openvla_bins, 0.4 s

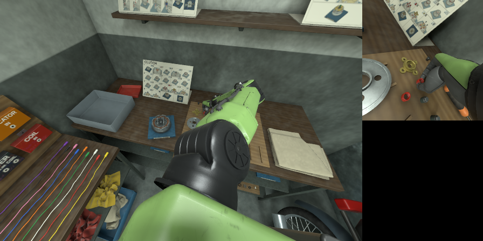R 186 -67 946, 0 61 79, -32 -75 58, 4, tips 16 33 124, 15 61 126, 7 44 66, -10 42 59. Base. Head -66 52. Camera 738, 0 -61 -79

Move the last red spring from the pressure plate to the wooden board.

128 128 128 128 128 128 24 128 122 129 127 135 129 128 128 128 128 128 128 128 128 128 128 128
